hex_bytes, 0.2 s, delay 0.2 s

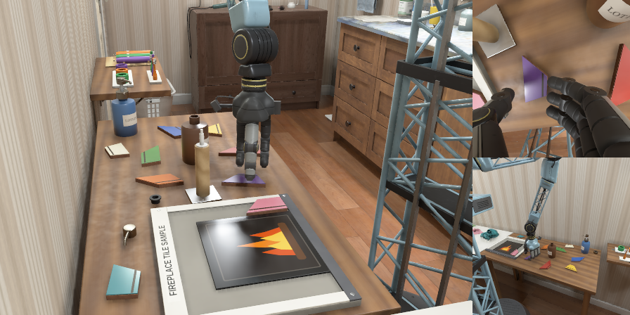R 42 473 1045, -1 99 -10, 9 10 99, 59, tips 0 -81 175, 30 2 172, 0 2 172, -30 2 172. Camera 514, 0 41 91, 100 -1 0

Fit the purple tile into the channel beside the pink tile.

7FE8038218017FE7F59BC800800800800800800800800800800800800
